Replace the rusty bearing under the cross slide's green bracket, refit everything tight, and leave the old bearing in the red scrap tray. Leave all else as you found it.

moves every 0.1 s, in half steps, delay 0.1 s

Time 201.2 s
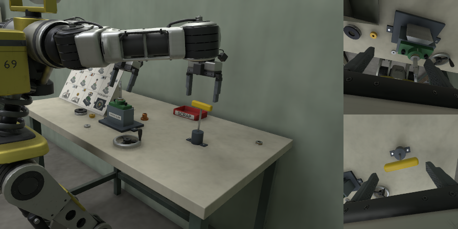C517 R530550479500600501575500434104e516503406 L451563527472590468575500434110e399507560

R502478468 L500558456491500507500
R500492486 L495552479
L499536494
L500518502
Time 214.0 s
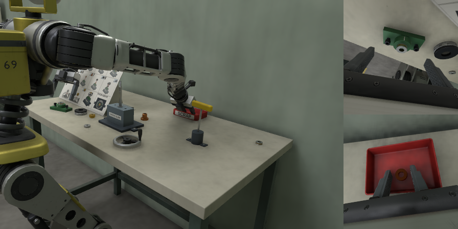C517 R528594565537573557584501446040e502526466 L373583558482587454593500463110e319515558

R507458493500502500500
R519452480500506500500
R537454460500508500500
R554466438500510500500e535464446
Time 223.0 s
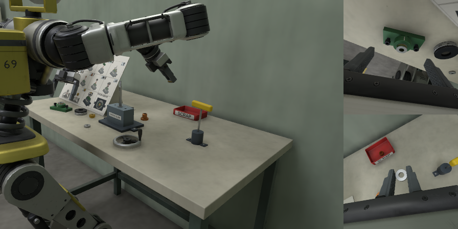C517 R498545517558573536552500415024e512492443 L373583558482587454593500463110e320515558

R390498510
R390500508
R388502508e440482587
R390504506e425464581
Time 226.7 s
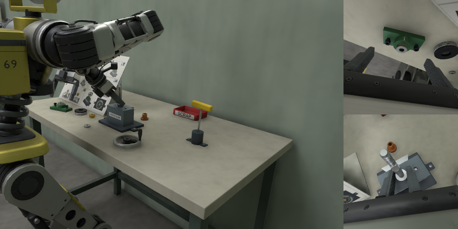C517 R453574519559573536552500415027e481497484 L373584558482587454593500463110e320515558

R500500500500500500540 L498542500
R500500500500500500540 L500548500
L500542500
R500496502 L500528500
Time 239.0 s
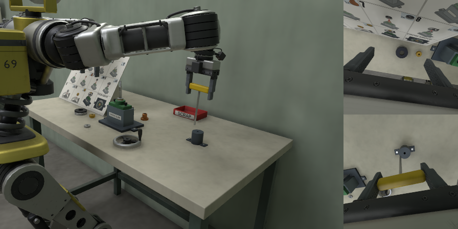C517 R524552486498600502579503438083e516498413 L407554563500600500575500434110e335503565

R414482558498478500500
R414482558498476500500e496476560
R414482556500476500500e492474561
R412482555500476500500e488474565
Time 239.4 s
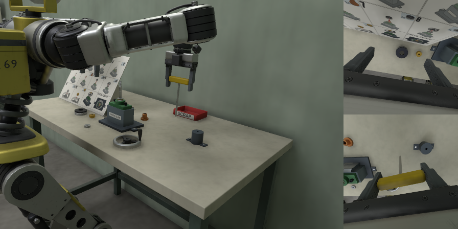C517 R505549499498600501588502453083e515493426 L407554563500600500575500434110e335503565

R410482555500476500500
R413482553500476500500
R411484551500476500500
R411484551500478500500
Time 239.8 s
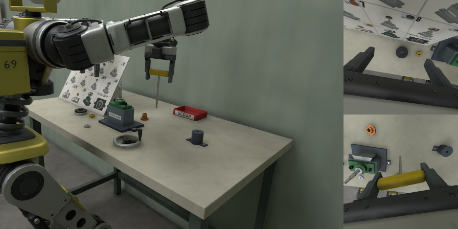C517 R486545510499600500595501470083e511489442 L407554563500600500575500434110e335503565

R409484551500478500500
R409484549500476500500e458480573
R407486547502476498500e453480571
R406486542502476498500e451486566
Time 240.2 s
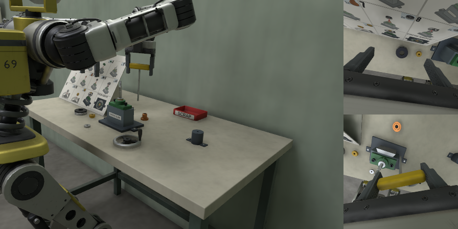C517 R466542521500600500599500487083e502485459 L407554563500600500575500434110e335503565

R407490532500478500500e452490560
R415494521500480500500e455490549
R437498504502486500500
R463502491502490500500
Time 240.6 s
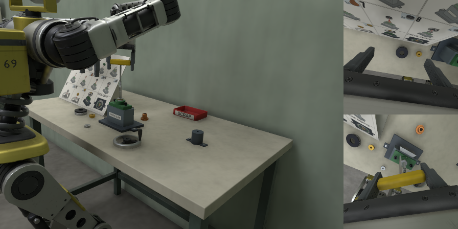C517 R448540526500600500600500502083e493483469 L407554563500600500575500434110e335503565

R485506490
R496510498
R500508500
hold
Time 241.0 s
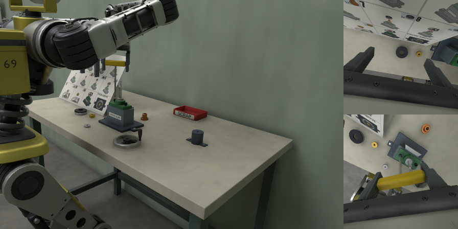C517 R446542525500600500600500504083e493484470 L407554563500600500575500434110e335503565

hold
hold
R502506498
R502512498
R500516498
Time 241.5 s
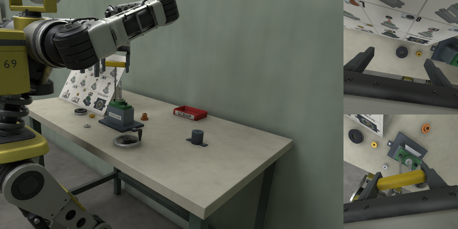C517 R446543524500600500600500504083e493484470 L407554563500600500575500434110e335503565

R500516500
hold
R500506500
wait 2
R502506500498546500500
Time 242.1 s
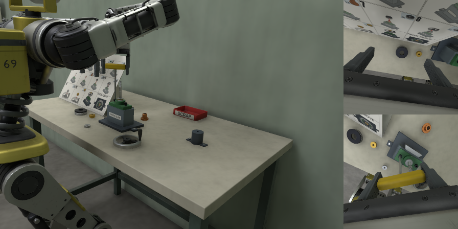C517 R446545524500600501600500504083e493485470 L407554563500600500575500434110e335503565

R500506500498592500500
R500506498500608500500e491476495
R500506498500608500500
R500506498500610500500e487472494
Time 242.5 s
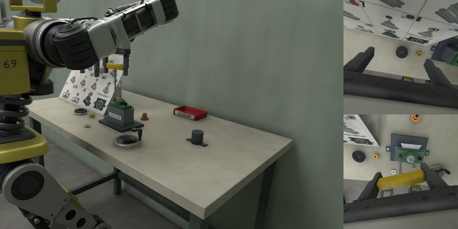C517 R446545524500600500583500444083e492481469 L407554563500600500575500434110e335503565

R498506500500610500500
R498506500500610500500
R498506500500610500500e480472495
R498506500500610500500
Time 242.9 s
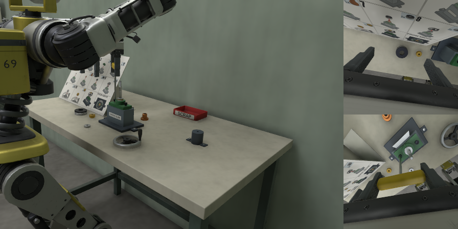C517 R445545524500600500515500401083e488474467 L407554563500600500575500434110e335503565

R498506500500610500500
R498506502500610500500e474470497
R498506502500610500500
R498506502500610500500
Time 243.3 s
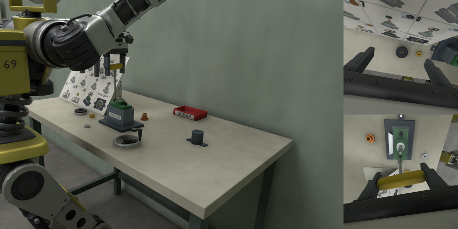C517 R445545524500600500437500422083e483468466 L407554563500600500575500434110e335503565

R500506502500610500500e466468496
R500506502500610500500
R500506502500610498500
R500506502500610498500
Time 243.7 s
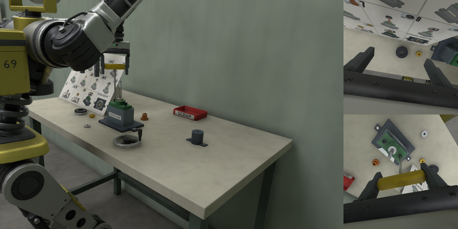C517 R445545524500600500400500493083e476462465 L407554563500600500575500434110e335503565

R500506502500608500500e454472498
R502506502500608500500
R500506502500610498500
R502506502500610498500e468488500
